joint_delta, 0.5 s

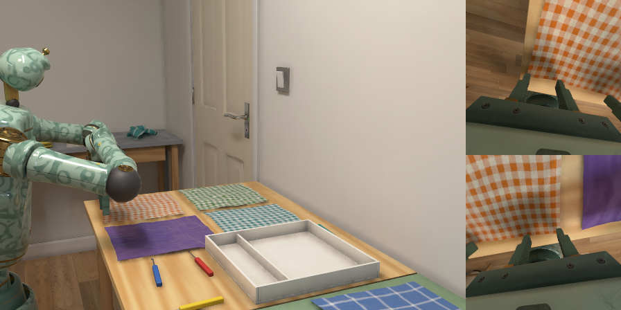R joints 91 32 -77 133 -143 128 52, 383 -97 38, -1 1 -100, 1 -100 -1, 51. L joints 92 29 -78 129 -143 127 54, 391 81 37, -1 0 -100, 1 -100 0, 51. Torso joints 166. Base. Camera 199 -1601 521, 37 90 -21, 92 -38 -1

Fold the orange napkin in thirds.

R496502496498494494499500 L495501495497495494500500 B500500500
